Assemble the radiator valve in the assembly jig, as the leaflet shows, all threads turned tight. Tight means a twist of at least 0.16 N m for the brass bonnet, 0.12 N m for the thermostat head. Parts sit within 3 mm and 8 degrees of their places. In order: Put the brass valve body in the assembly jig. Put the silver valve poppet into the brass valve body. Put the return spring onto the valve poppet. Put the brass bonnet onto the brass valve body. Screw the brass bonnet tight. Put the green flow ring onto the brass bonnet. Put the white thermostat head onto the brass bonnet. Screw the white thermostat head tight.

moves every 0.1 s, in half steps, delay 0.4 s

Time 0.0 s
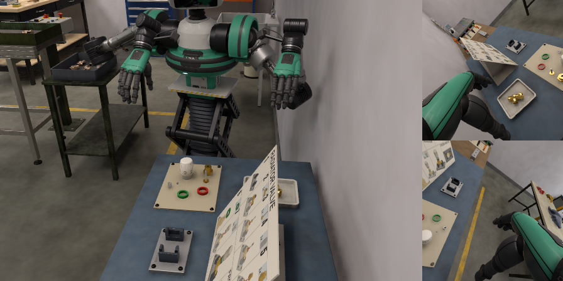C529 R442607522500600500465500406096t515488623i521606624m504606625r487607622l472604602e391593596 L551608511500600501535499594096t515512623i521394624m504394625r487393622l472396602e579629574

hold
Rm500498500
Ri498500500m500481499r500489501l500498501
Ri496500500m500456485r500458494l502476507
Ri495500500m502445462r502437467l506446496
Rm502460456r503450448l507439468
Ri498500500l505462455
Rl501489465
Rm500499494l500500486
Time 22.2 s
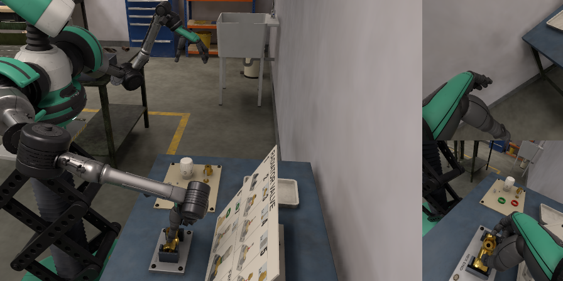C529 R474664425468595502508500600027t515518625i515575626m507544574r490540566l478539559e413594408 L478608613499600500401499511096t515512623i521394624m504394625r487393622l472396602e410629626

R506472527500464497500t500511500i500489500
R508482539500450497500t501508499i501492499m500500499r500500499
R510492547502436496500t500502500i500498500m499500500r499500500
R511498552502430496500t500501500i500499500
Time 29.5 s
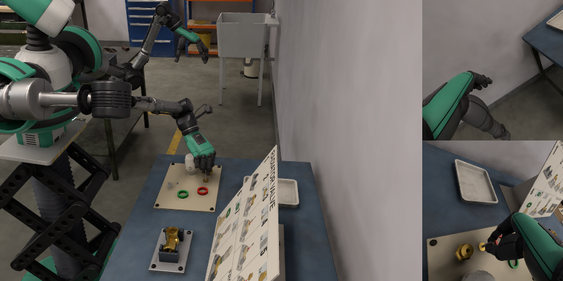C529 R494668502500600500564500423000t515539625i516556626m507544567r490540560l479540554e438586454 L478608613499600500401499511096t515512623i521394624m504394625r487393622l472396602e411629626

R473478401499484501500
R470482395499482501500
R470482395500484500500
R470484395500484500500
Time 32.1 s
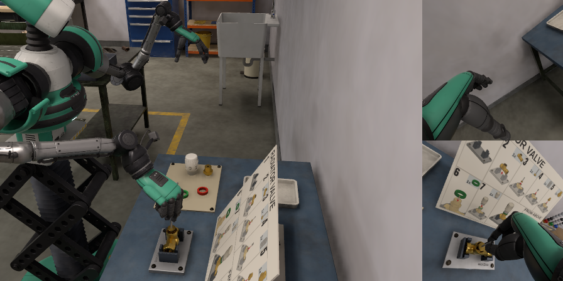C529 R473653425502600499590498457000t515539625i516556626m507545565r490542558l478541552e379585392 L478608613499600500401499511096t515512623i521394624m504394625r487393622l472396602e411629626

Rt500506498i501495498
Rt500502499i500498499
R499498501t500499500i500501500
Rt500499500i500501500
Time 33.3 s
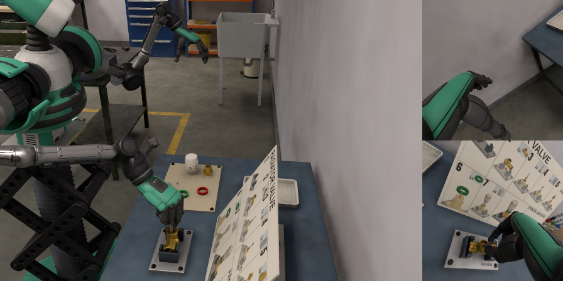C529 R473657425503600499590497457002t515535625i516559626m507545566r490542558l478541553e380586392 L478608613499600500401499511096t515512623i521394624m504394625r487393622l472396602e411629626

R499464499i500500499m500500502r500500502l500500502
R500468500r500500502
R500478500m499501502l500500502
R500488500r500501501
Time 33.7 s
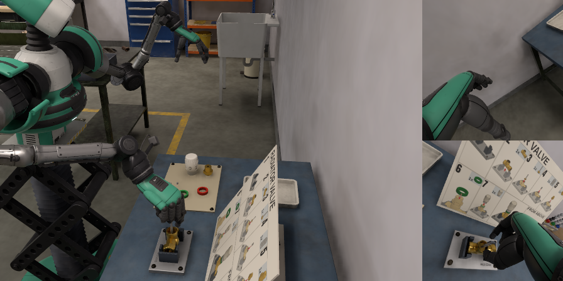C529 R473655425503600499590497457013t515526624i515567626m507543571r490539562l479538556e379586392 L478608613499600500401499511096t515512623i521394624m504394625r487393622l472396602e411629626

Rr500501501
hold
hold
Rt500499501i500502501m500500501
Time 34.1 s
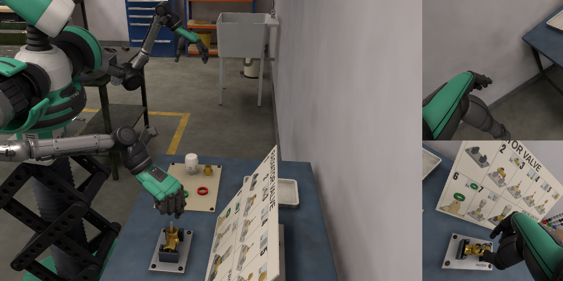C529 R473649425503600499590497457014t515526624i515567625m507543573r490539565l479538558e378585392 L478608613499600500401499511096t515512623i521394624m504394625r487393622l472396602e411629626

Rt500491502i500511502m500501512
Rt500478502i502523502m499513534
Rt500468499i506531499m498542547
Rt500471497i506524498m499553537
Ri506515497m502547516
R500498500m502527502
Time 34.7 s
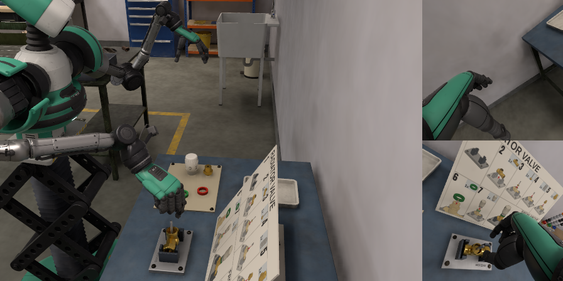C529 R473648425503600499590497457019t515524625i515571626m506543577r490540566l479539559e377585392 L478608613499600500401499511096t515512623i521394624m504394625r487393622l472396602e411629626

Ri502503499
hold
hold
R498502510500498500500t500510502i500494501m500495500
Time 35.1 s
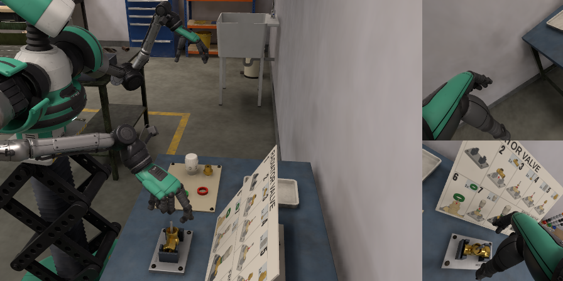C529 R473649425503600499590497457094t515490624i522603625m505595626r490540566l479539559e377585392 L478608613499600500401499511096t515512623i521394624m504394625r487393622l472396602e411629626

R496504522500496500500t500515502i500489501m500489500
R494510541500492500500t500515501i500490500m500489500
R493514558500490500500t500510500m500489500
R490518579500486500500t500509500i501493499m500489500
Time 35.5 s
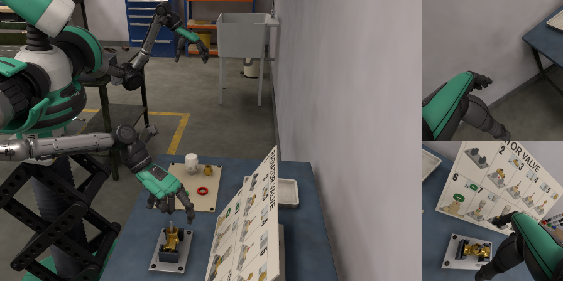C529 R473648425503600499590497457096t515488623i523604625m506606626r490540566l479539559e377585392 L478608613499600500401499511096t515512623i521394624m504394625r487393622l472396602e411629626

R486520593501484501500t500511500i501490500m500489500
R486522598501482501500t500511500i500489500m500488500
R486522598500482503500t500509500i500489500m500488500
R485522597501482501500t500508500i500488500m500488500
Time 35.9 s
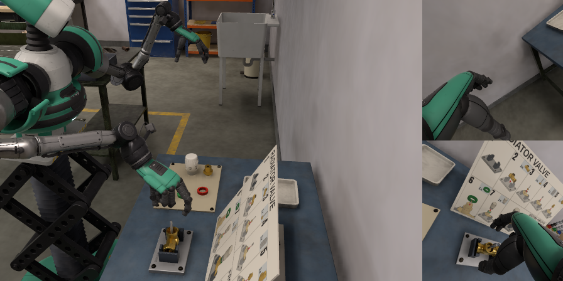C529 R472651435503600499593497463072t515505625i523592626m506592626r490540566l479539559e381584392 L478608613499600500401499511096t515512623i521394624m504394625r487393622l472396602e411629626

R485522597500482500500t500509500i500488500m500489500
R486522596500482500500t500503500i500494500m500494500
R488522597501482501500t500504500i500496500m500496500e570498545
R486524596501482501500t501504499i500497499m500497499
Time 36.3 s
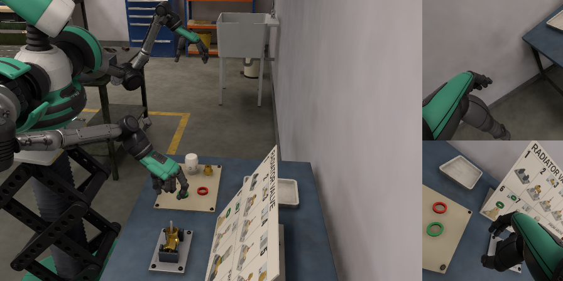C529 R469656457501600499597499476045t515518625i524578626m506577626r490540566l479539559e393583396 L478608613499600500401499511096t515512623i521394624m504394625r487393622l472396602e411629626

R487524590501482501500t501511497i499494498m500494498r500500498l500501498
R489524574501486501500t500501500i500499500m501500500r500500501l500501500
R491522553500490500500m500502501r500500501
R495518531500494500500
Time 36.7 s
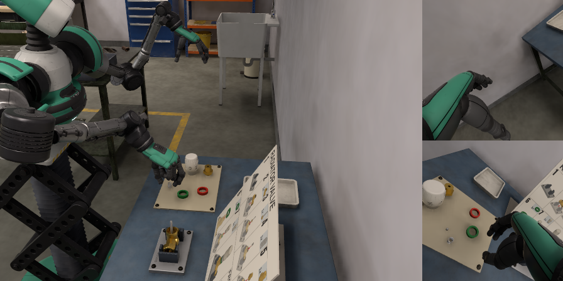C529 R466661478501600500599499490029t515524625i524569626m506568626r490540566l479539559e408584405 L478608613499600500401499511096t515512623i521394624m504394625r487393622l472396602e411629626

R496512514i500501500m500501500
R498506504
hold
hold
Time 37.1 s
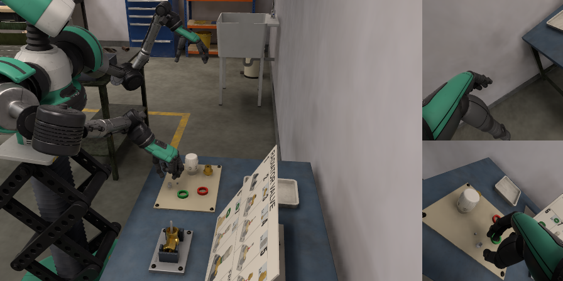C529 R464666493500600499600500499025t515527625i524567625m506567625r490540566l478540559e420586415 L478608613499600500401499511096t515512623i521394624m504394625r487393622l472396602e410629626

R501502499
R504508499
R504516499501498499500
R504522499
R504526499
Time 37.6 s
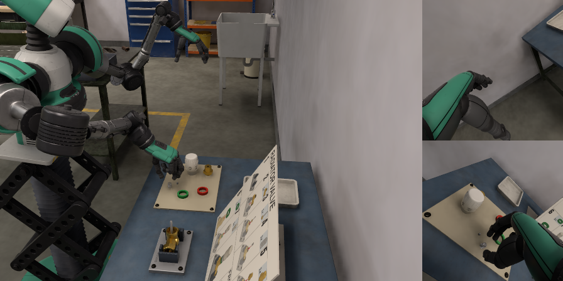C529 R464667494500600500600500500026t515526625i524567625m506568625r490540566l478540559e421587417 L478608613499600500401499511096t515512623i521394624m504394625r487393622l472396602e410629626

R503526500
R500520500
R500512500
R500506500
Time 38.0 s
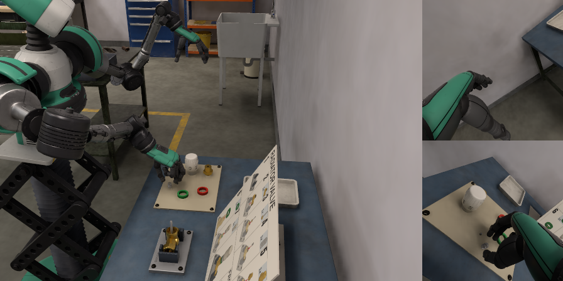C529 R465671494500600500600500500026t515526625i524567625m506568625r490540566l478540559e421589417 L478608613499600500401499511096t515512623i521394624m504394625r487393622l472396602e410629626

hold
hold
Rt500504500i500498500m500497500
Rt500507500i500496500m500495500
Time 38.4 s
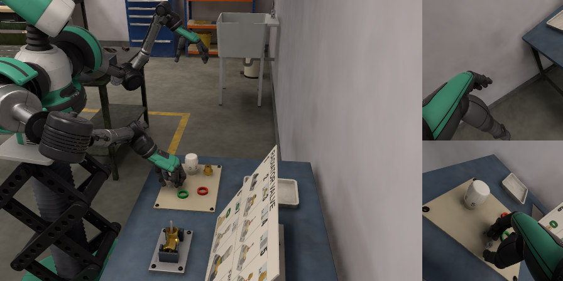C529 R465675494500600500600500500026t515526625i524567625m506568625r490540566l478540559e422592417 L478608613499600500401499511096t515512623i521394624m504394625r487393622l472396602e410629626

Ri500496500m500495500
Rt500506500i500495500m500495500
Rt500505500i500495500m500495500
Rt500505500i500495500m500495500
Rt500506500i500495500m500495500
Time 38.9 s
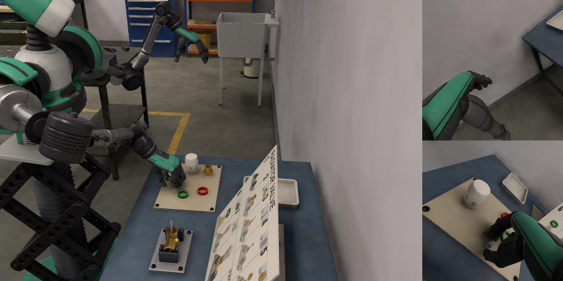C529 R465676494500600500600500500021t515529625i524566625m506565625r490540566l478540559e422592418 L478608613499600500401499511096t515512623i521394624m504394625r487393622l472396602e410629626

Rt500506500i500495500m500494500
Rt500503499i500499500m500499500
Rt501507497i499498499m500497498r500500498l501500499
Rt501508497r500500497l501500497
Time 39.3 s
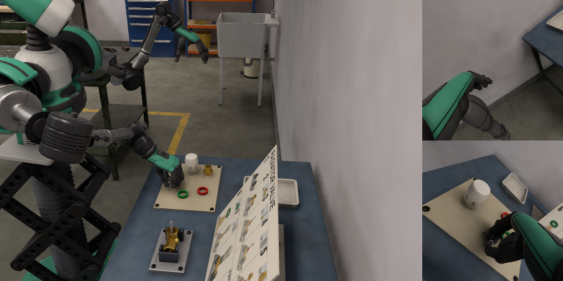C529 R465676494500600500600500500008t515536625i524560625m506559625r490540566l478540559e422592418 L478608613499600500401499511096t515512623i521394624m504394625r487393622l472396602e410629626

Rt501509498i499495499m499495498
Rt500508498r500500497l500500498
Rr500500497l500500498
hold
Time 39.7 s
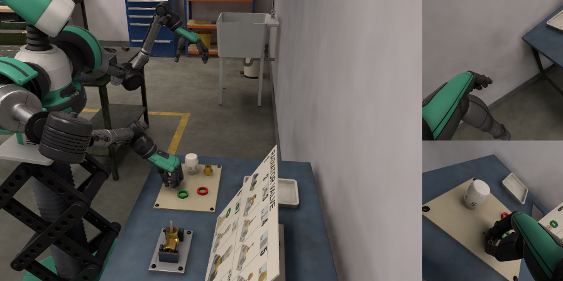C529 R465675494500600500600500500005t515537625i524558626m507557626r490540566l479540559e422592418 L478608613499600500401499511096t515512623i521394624m504394625r487393622l472396602e410629626

hold
R500494497r499501498l500501498
R500486494
R501476483500502500500
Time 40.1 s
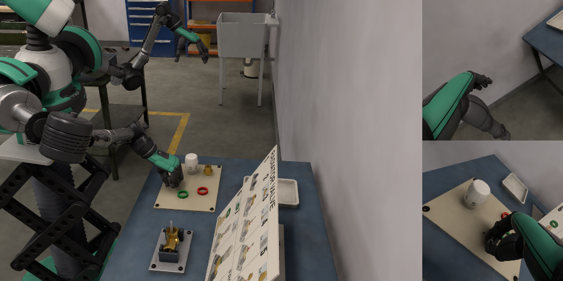C529 R465675494500600500600500500003t515538625i524557626m506556626r491540562l479540556e422592418 L478608613499600500401499511096t515512623i521394624m504394625r487393622l472396602e410629626

R503468468
R507464448500504500500
R510462430500506500500e450470453
R509464417500506503500
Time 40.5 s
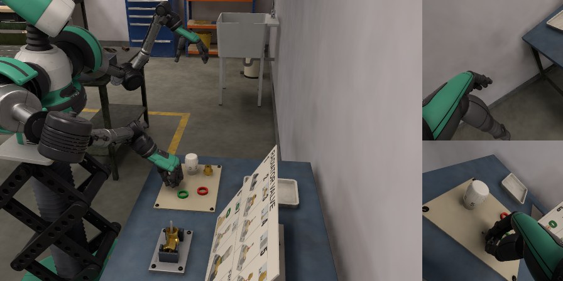C529 R465674493500600500600500500003t515538625i524557626m506556626r490541559l478541554e421591417 L478608613499600500401499511096t515512623i521394624m504394625r487393622l472396602e410629626

R509466411500506503500
R509466408500506500500
R511466407500508500500
R512466406499508501500
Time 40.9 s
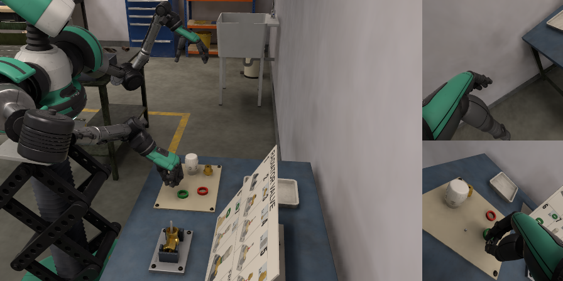C529 R467667482501600500600499497003t515538625i524557626m506556626r490541559l478541553e413586409 L478608613499600500401499511096t515512623i521394624m504394625r487393622l472396602e410629626

R511466404499506501500
R511466404500506500500
R512468409500508500500
R510470413499508501500
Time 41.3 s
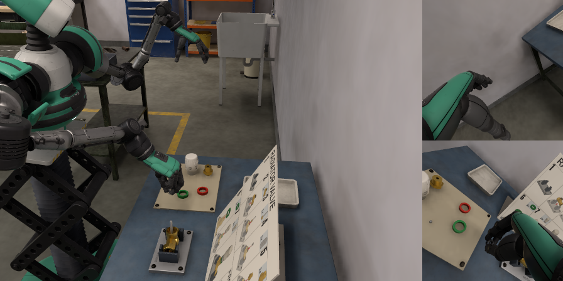C529 R468659462500600501600500492003t515538625i524557626m506556626r490541559l478541553e397583398 L478608613499600500401499511096t515512623i521394624m504394625r487393622l472396602e410629626

R510474418499506501500
R509484433500504500500
R506494449500504500500
R503500470
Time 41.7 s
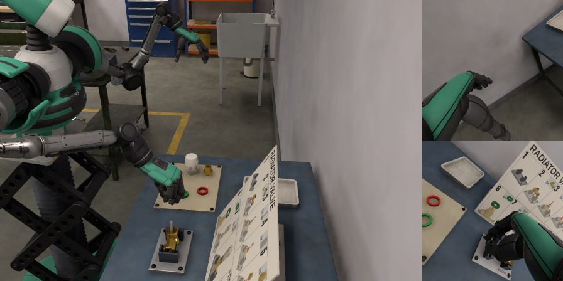C529 R471652442500600500599500487003t515539625i524557626m506556626r490541559l478541553e381585392 L478608613499600500401499511096t515512623i521394624m504394625r487393622l472396602e410629626

R502504487t499507498i499495498r500501500
hold
hold
hold
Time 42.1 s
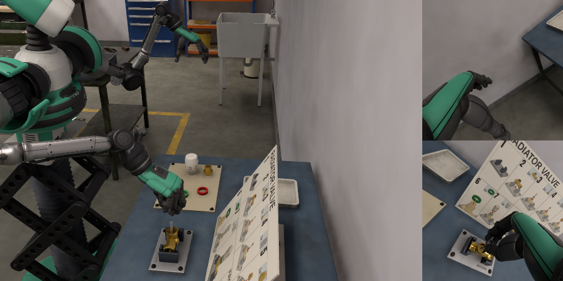C529 R472649427499600500599501483003t515539625i524557626m506556626r490541559l478541553e374586391 L478608613499600500401499511096t515512623i521394624m504394625r487393622l472396602e410629626

hold
R499500499
R497504500499500499500
R499510501
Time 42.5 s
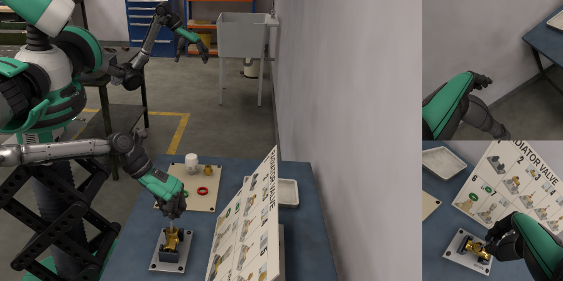C529 R472649425499600500599501483003t514538625i524557626m506556626r490541559l478541553e374587391 L478608613499600500401499511096t515512623i521394624m504394625r487393622l472396602e410629626

R499518501497500500500
R499526501
R500532500
R500532500
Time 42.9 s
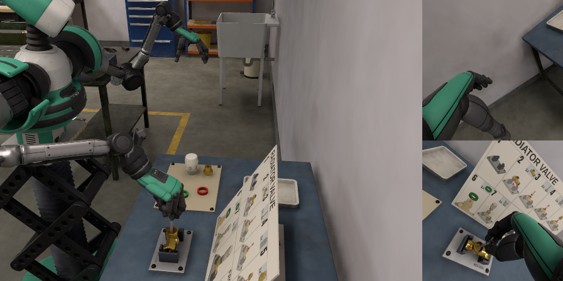C529 R472650425499600500599500483003t514538625i524556626m506556626r490541559l478541553e373587391 L478608613499600500401499511096t515512623i521394624m504394625r487393622l472396602e410629626

R500532500
R500524500
R500516500
R500508500
